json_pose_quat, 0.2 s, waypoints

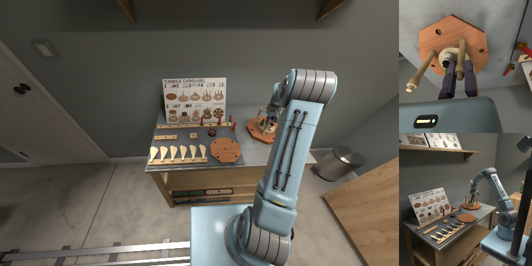R 575 -243 141, -1 0 -100, 0 100 0, 16. Base. Camera 19 181 661, 68 -3 -73, -5 -100 0
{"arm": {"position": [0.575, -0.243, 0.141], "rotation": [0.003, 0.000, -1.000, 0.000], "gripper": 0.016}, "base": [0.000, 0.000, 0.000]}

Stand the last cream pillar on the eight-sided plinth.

{"arm": {"position": [0.575, -0.242, 0.142], "rotation": [0.005, 0.000, -1.000, 0.000], "gripper": 0.026}}
